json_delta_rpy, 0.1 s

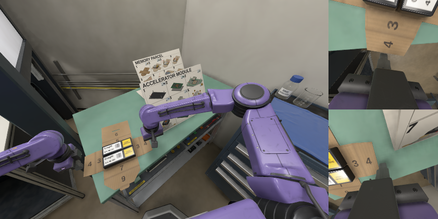R 445 -39 884, 0 0 -100, 16 -99 0, 0. L 412 315 867, 0 0 -100, -99 -17 0, 0. Camera 130 -20 1427, 69 -17 -70, -24 -97 0

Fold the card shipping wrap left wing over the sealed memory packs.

{"right": {"position": {"x": 0.4, "y": 0.5, "z": -0.6}, "rotation": {"roll": -0.1, "pitch": 0.2, "yaw": 0.0}}}
